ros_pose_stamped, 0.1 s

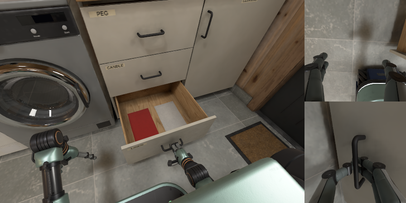R 377 -245 210, 81 0 -59, 59 1 81, 0, tips 0 -4 142, 12 1 144, -12 1 144. L 432 237 295, 0 0 -100, 0 -100 0, 126, tips 0 75 145, 12 -74 147, -12 -74 147. Base. Head -20 48. Camera 126 -28 949, 63 -23 -74, -34 -94 0
right_pose: {position: {x: 0.3774, y: -0.2453, z: 0.2103}, orientation: {x: 0.628, y: 0.634, z: 0.319, w: 0.319}}
right_gripper: {position: 0.0000}
right_thumb: {thumb_x: 0.0000, thumb_y: -0.0036, thumb_z: 0.1424}
right_index: {index_x: 0.0115, index_y: 0.0010, index_z: 0.1438}
right_middle: {middle_x: -0.0115, middle_y: 0.0011, middle_z: 0.1438}
left_pose: {position: {x: 0.4321, y: 0.2373, z: 0.2951}, orientation: {x: -1.000, y: 0.000, z: 0.001, w: 0.001}}
left_gripper: {position: 0.1261}
left_thumb: {thumb_x: 0.0000, thumb_y: 0.0751, thumb_z: 0.1454}
left_index: {index_x: 0.0115, index_y: -0.0741, index_z: 0.1465}
left_middle: {middle_x: -0.0115, middle_y: -0.0741, middle_z: 0.1465}
base: {forward: 0.0000, left: 0.0000, turn_left: 0.000}
head: {pan: -0.348, tilt: 0.838}

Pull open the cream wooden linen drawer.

right_pose: {position: {x: 0.3705, y: -0.2448, z: 0.2150}, orientation: {x: 0.628, y: 0.633, z: 0.321, w: 0.320}}
right_gripper: {position: 0.0001}
right_thumb: {thumb_x: 0.0000, thumb_y: 0.0218, thumb_z: 0.1247}
right_index: {index_x: 0.0115, index_y: -0.0171, index_z: 0.1332}
right_middle: {middle_x: -0.0115, middle_y: -0.0165, middle_z: 0.1330}
left_pose: {position: {x: 0.4322, y: 0.2373, z: 0.2950}, orientation: {x: -1.000, y: 0.000, z: 0.001, w: 0.001}}
